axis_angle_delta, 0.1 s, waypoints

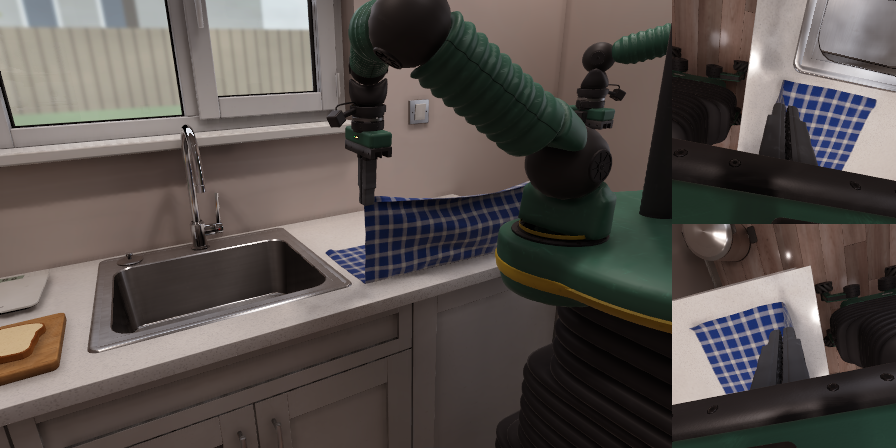R 398 -312 1118, 8 0 -100, -100 1 -8, 3. L 405 336 1117, 9 0 -100, 100 -1 9, 3. Base. Camera -354 761 1339, 87 -40 -30, -43 -90 -5

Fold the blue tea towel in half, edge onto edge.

right position: 5.8 0.5 -4.0; rotation: -0.01 -0.96 0.27 1.8; gripper: 0.4
left position: 6.7 0.1 -4.0; rotation: 0.02 -0.91 0.42 1.6; gripper: 0.4
base: 0.0 0.0 0.0
